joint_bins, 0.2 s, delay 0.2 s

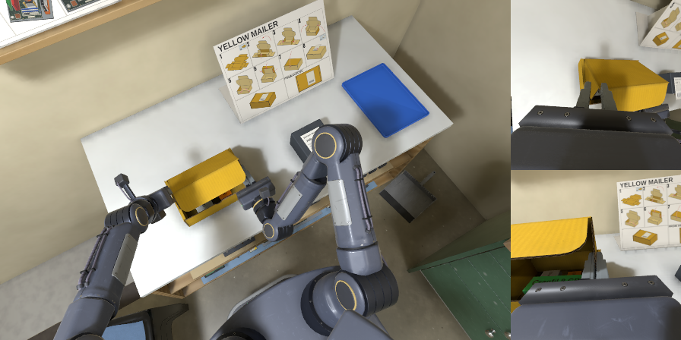R joints 10 64 19 128 2 -95 -36, 527 -116 117, 100 0 -10, 0 -100 0, 2. L joints -5 22 3 106 -8 23 4, 535 120 206, 47 -33 -82, -16 -94 29, 18. Torso joints 581. Base. Camera 125 23 1078, 36 -17 -92, -49 -87 -3

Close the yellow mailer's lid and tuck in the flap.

128 128 128 128 128 127 128 1 105 169 123 73 116 184 158 42 128 128 128 128
